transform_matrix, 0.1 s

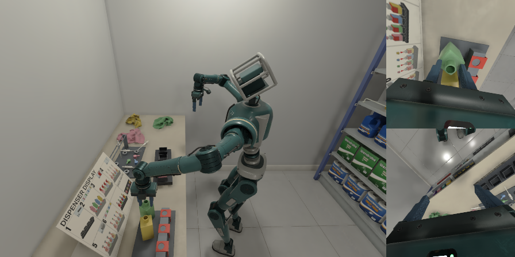R 401 -113 358, 0 0 -100, 0 100 0, 110. L 381 582 127, -1 1 -100, -93 -37 0, 42. Base. Camera -24 1039 883, 32 -81 -50, -92 -38 4
right matrix: -1.000 0.003 0.000 0.401 0.003 1.000 0.001 -0.113 0.000 0.001 -1.000 0.358; gripper: 0.110
left matrix: 0.368 -0.930 -0.006 0.381 -0.930 -0.368 0.008 0.582 -0.010 0.003 -1.000 0.127; gripper: 0.042
base: 0.000 0.000 0.000

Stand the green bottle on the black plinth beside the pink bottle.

left matrix: 0.368 -0.930 -0.007 0.381 -0.930 -0.368 0.008 0.582 -0.010 0.003 -1.000 0.127; gripper: 0.016
